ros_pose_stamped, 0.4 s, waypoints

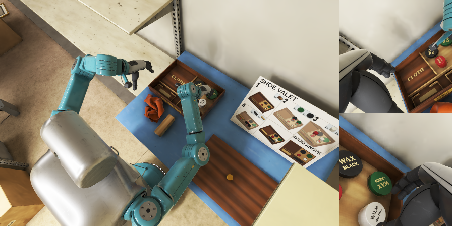R 680 -86 101, 1 -4 -100, 94 -33 2, 55, tips 15 11 124, 21 82 125, 4 82 125. L 500 133 326, 0 0 -100, -100 0 0, 96, tips 15 12 123, 21 -106 124, 4 -106 125. Base. Camera 249 -313 987, 26 33 -91, 61 -78 -11
right_pose: {position: {x: 0.6796, y: -0.0863, z: 0.1008}, orientation: {x: 0.817, y: 0.577, z: -0.009, w: 0.018}}
right_gripper: {position: 0.0554}
right_thumb: {thumb_x: 0.0149, thumb_y: 0.0114, thumb_z: 0.1243}
right_index: {index_x: 0.0212, index_y: 0.0817, index_z: 0.1254}
right_middle: {middle_x: 0.0038, middle_y: 0.0820, middle_z: 0.1253}
left_pose: {position: {x: 0.4998, y: 0.1326, z: 0.3260}, orientation: {x: 0.707, y: -0.707, z: 0.000, w: 0.000}}
left_gripper: {position: 0.0960}
left_thumb: {thumb_x: 0.0152, thumb_y: 0.0119, thumb_z: 0.1231}
left_index: {index_x: 0.0212, index_y: -0.1056, index_z: 0.1242}
left_middle: {middle_x: 0.0041, middle_y: -0.1062, middle_z: 0.1253}
base: {forward: 0.0000, left: 0.0000, turn_left: 0.000}

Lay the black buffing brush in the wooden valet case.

right_pose: {position: {x: 0.6422, y: -0.2241, z: 0.1072}, orientation: {x: 0.878, y: 0.461, z: 0.097, w: -0.084}}
right_gripper: {position: 0.0595}
right_thumb: {thumb_x: 0.0149, thumb_y: 0.0095, thumb_z: 0.1243}
right_index: {index_x: 0.0212, index_y: 0.0846, index_z: 0.1254}
right_middle: {middle_x: 0.0038, middle_y: 0.0830, middle_z: 0.1253}
left_pose: {position: {x: 0.4997, y: 0.1324, z: 0.3262}, orientation: {x: 0.707, y: -0.707, z: 0.000, w: 0.000}}
